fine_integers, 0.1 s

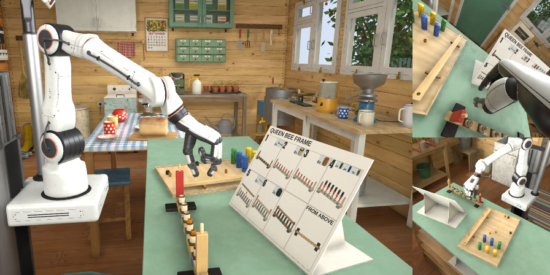R 539 -203 130, -1 -2 -100, 100 -2 -1, 11, tips 22 44 176, 22 90 178, 9 62 105, -14 57 94, -30 55 84. Base. Camera 386 -1229 486, 15 96 -23, 99 -15 1
53886,-20253,12957,22411,21921,-268,1082,2155,4353,17648,2171,8950,17785,859,6179,10504,-1372,5734,9376,-3001,5540,8417,0,0,0

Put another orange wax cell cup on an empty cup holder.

55505,-14932,12787,22907,21457,-144,1067,2166,4346,17651,2141,8919,17774,924,6125,10484,-1376,5741,9372,-3010,5590,8353,7,18,5
